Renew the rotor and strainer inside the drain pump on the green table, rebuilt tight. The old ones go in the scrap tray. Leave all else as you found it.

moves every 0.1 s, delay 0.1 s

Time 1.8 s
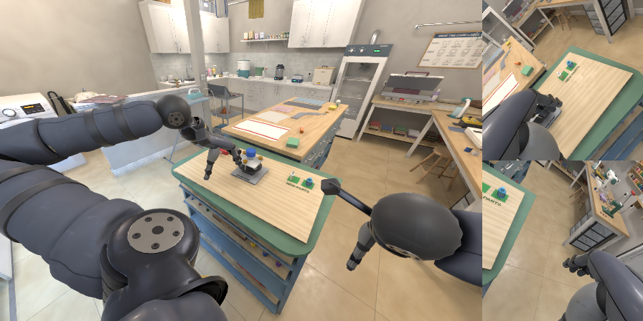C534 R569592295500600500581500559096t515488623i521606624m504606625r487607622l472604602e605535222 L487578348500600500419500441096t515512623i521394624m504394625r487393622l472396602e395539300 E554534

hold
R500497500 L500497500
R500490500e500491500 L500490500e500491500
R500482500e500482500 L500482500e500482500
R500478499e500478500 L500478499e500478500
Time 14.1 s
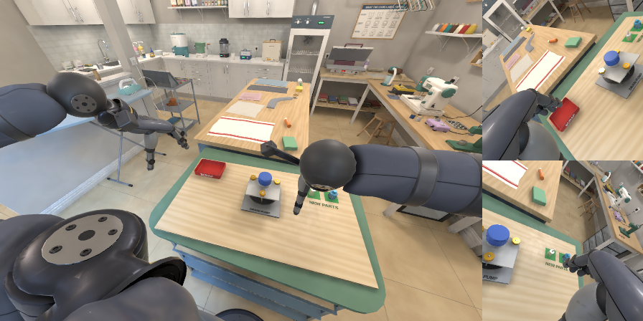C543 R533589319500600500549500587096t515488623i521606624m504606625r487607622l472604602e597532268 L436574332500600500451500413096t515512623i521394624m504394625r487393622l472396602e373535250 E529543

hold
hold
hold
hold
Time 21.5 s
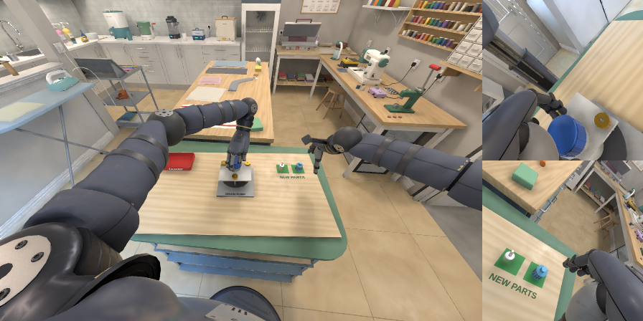C546 R575621364500600500514500599096t515488623i521606624m504606625r487607622l472604602e610555270 L494624365500600500536500593067t515494624i524413625m506412625r490460566l478461560e452562335 E522546

hold
hold
L500500501500499500500t500492500i500508500m500508500
L501500501500498500500t500488500i500512500m500512500
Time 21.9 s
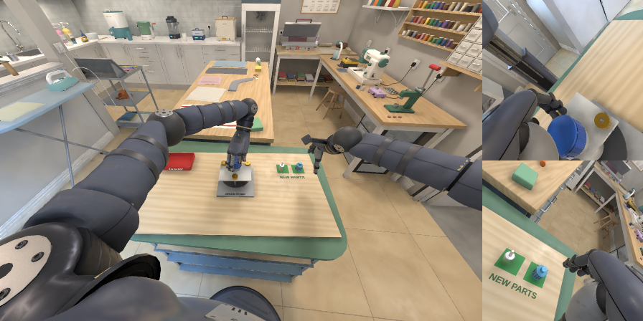C546 R575621364500600500514500599096t515488623i521606624m504606625r487607622l472604602e611555270 L494624365500600500536500593066t515494624i524413625m506412625r490460566l478461560e452562335 E522546

L501500500500498500500t500499500i500503500m500504500
L500500500501497500500t500491499i499504500m500504499r500500499l500500499
L500500500501497500500t501480497i499509499m500508498r500500497l501500497
L500500500500495500500t503467492i499516497m500515496
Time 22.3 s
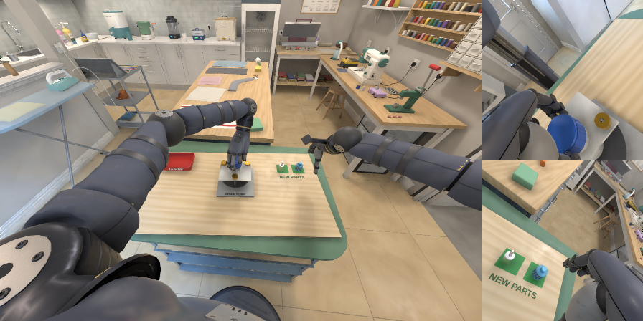C546 R575621364500600500514500599096t515488623i521606624m504606625r487607622l472604602e610555270 L494624365500600500532500595050t515485624i524420626m506420625r490460566l478461559e451562335 E522546

L500500500499485500500t503468492i499516497m500516496r500500497
L500500499500473500500t504466490i498519496m500518495r500500497l501500497e484500500
L500499499500461500500m499519495
L500499499500451499500t509468491i497517497m499518495r500500497
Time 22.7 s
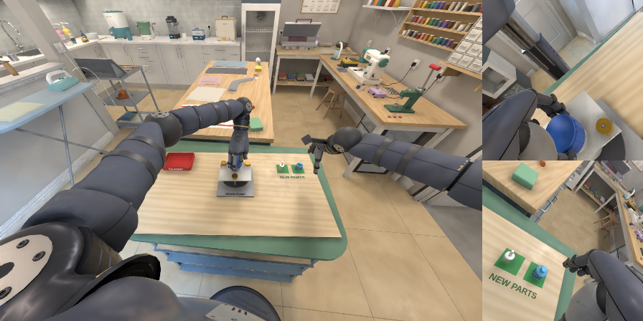C546 R575621364500600500514500599096t515488623i521606624m504606625r487607622l472604602e610555270 L494624365499600500503500600046t510483624i525423625m507421625r490460562l479461556e444562335 E522546

L501500499500447499500t509471493i497515498m499516496r500500497l500500498e451502493
L500500500500446500500t507475494i497513498m500513497l500500498
L499500500500447500500t504479496i497511499m500511498r499499497
L499500499500447499500t502482497i498510499m500509499l500499498e450495483
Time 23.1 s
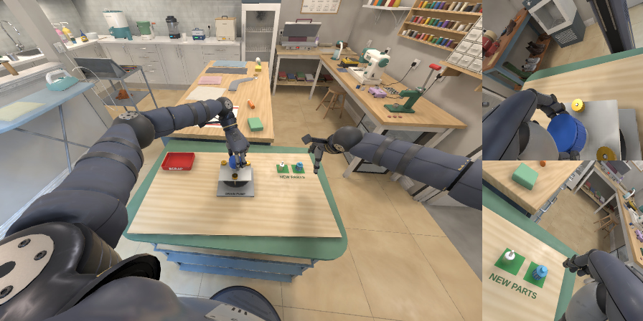C546 R575621364500600500514500599096t515488623i521606624m504606625r487607622l472604602e611555270 L494623365499600500431499572047t517483624i524422625m506422625r491460559l479461553e423563331 E522546

L499500499500448499500t501484497l500499499
R499500500 L498500499500450500500t500485498i499509499m500508499r500499499l500499499
L499500499500456500500t500483497m500508498l500499499e473484486
L499500500501463500500t501479496i498512498m500511497r500498499
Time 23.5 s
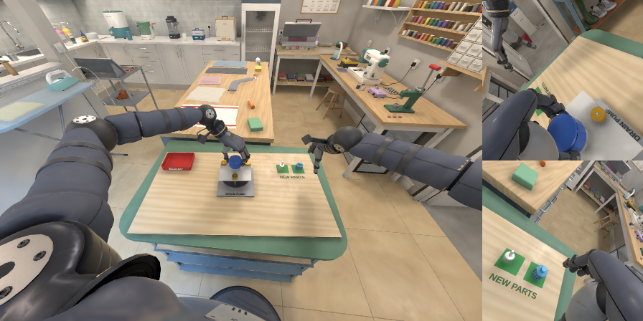C546 R575621364500600500514500599096t515488623i521606624m504606625r487607622l472604602e610555271 L494623365500600499400500504047t516484624i524422626m505421626r490459557l479460552e407558324 E522546

L498501500501466500500t502476495i498513498m501512497l500499499
L499501499500467500500t502474494i498514497m501513496l500499500
R500500500 L499500499500469500500
L499500499500469500500e497503499
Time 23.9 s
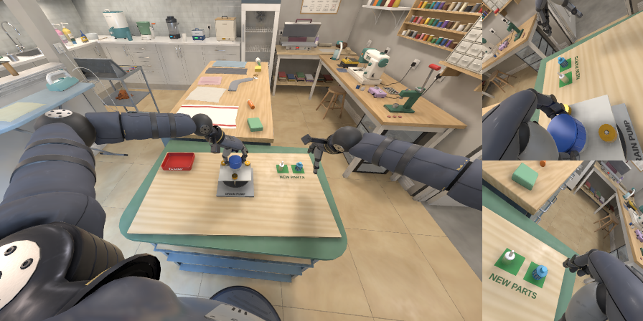C546 R575621364500600500514500599096t515488623i521606624m504606625r487607622l472604602e610555271 L494624365500600500408500460047t515483624i524422626m506421625r490457556l478458551e403554322 E522546

L499500499500467501500t503474494
L499500499500463501500t503473493i498515497m500515496
L500500500500460500500
L500500500500455500500
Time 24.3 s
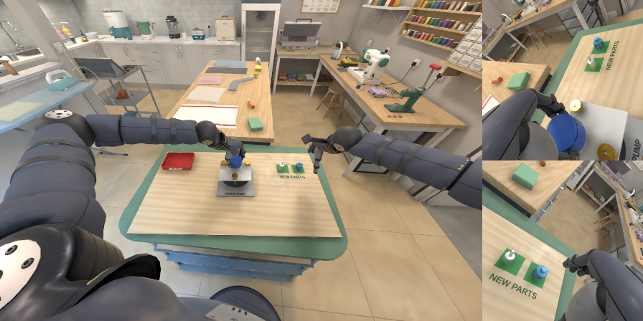C546 R575621364500600500514500599096t515488623i521606624m504606625r487607622l472604602e610555270 L494623365500600499439500421047t515483624i524421625m506421625r490457556l478458551e404555322 E522546

L500500500500450501500e535505519
R501500500 L501500500500448501500
L501500500500447501500t502475495i498514498m500514497e545506519
L500500500500446501500
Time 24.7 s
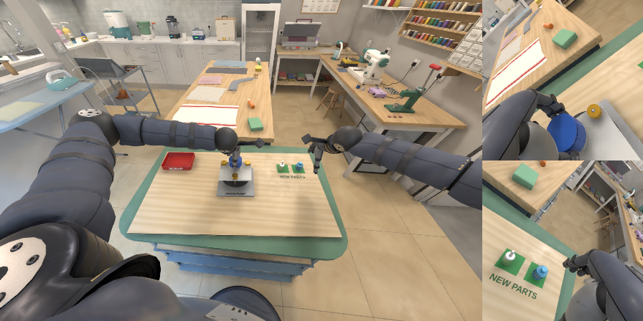C546 R575620364500600500514500599096t515488623i521606624m504606625r487607622l472604602e610554270 L494623365502600500516499401046t516483624i524422625m506421625r490457556l478458551e421558330 E522546

L500500500500446502500t502477495i498512498m500512497e547509513
L501501500499447502500t502478496i498511499m500511498e547496511
L501501499499447501500t502480496i498510499m500510498e547482509
Re500501501 L500500499499446501500t503477495i499511498m500511497e543477505
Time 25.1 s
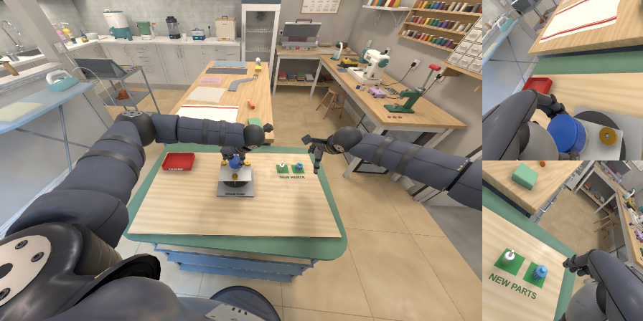C546 R575621364500600500514500599096t515488623i521606624m504606625r487607622l472604602e611555271 L494623365501600500582499443047t515484624i524422625m506422625r490457556l478458551e440557335 E522546

R500500500e500499500 L500501500499447501500t502476495i498513498m500512497e540477502
L500500500499453501500t502474494i498514498m500513497e533481500
L500500500499462500500t502471493i498515497m500514496e525481498
L500500500499476500500e517487498
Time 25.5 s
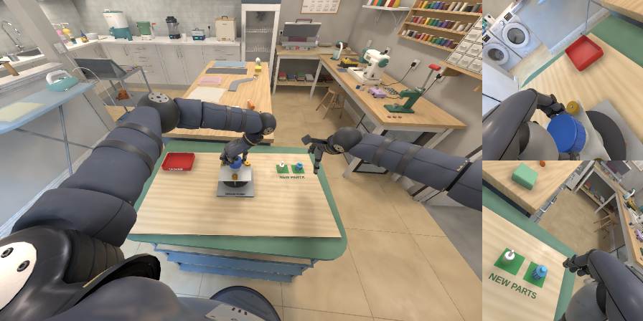C546 R575621364500600500514500599096t515488623i521606624m504606625r487607622l472604602e610555271 L494623365500600500599500513047t516484624i524422625m506422625r490457556l478458551e454548335 E522546

Lt502472493
L500500500500499500500i498514498
hold
Lt502476495i498512498m501512497
